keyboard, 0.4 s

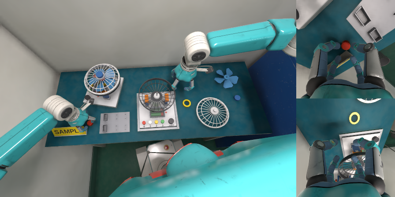R 135 544 294, -3 100 -4, -75 -5 -66, 53, tips 0 -34 123, 33 0 123, 0 33 124, -33 0 123. L -311 646 144, -1 100 0, 100 1 6, 39, tips 0 26 123, 26 0 123, 0 -26 123, -27 0 123. Base. Camera 694, -2 93 38, 100 2 0

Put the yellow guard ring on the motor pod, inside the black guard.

R> d47 f46 s36 i2 q37
